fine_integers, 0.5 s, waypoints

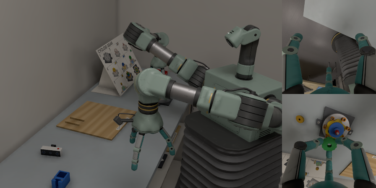R -18 -613 108, 0 0 -100, 91 42 0, 37, tips 0 -26 146, 24 14 146, -22 13 146. L 540 73 231, 0 0 -100, 0 -100 0, 142, tips 0 82 147, 71 -41 147, -71 -41 147. Base. Camera 1057 787 842, -51 -75 -42, -83 55 3
-1799,-61282,10756,16933,26448,-57,3681,0,-2578,14624,2384,1373,14647,-2238,1309,14636,53987,7343,23065,-31397,-7,35,14210,0,8201,14657,7109,-4104,14653,-7109,-4103,14653,0,0,0

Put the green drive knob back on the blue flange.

-2277,-57859,8819,16396,26804,-40,2186,0,-1472,14207,1049,605,14106,-870,524,14025,53989,7332,23069,-31400,-6,11,14210,0,8202,14656,7109,-4105,14653,-7109,-4103,14653,-8,-1,3
